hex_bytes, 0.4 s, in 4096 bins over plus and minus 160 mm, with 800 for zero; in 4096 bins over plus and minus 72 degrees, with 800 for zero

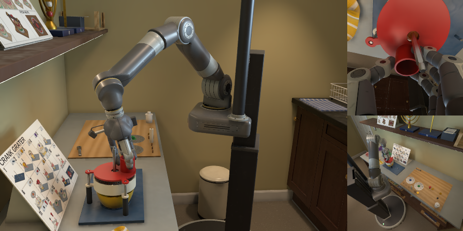R -154 486 1075, 19 97 12, -36 -4 93, 44, tips 0 -30 175, 30 20 176, 0 37 178, -30 21 176. Base. Camera 672, 1 28 96, 100 -3 0

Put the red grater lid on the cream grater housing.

81B80386E800800800CEF800800800800800800800800800800800800800800800
